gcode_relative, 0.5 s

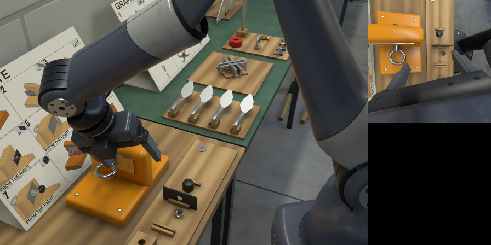R 413 -211 154, -38 -24 -89, -90 32 30, 95. Base. Camera 410 379 666, -14 -79 -59, -98 17 -1

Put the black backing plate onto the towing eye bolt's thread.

G91 G1 X-51.0 Y-3.0 Z-6.2 A16.1 B-11.8 C-8.2 S94.5
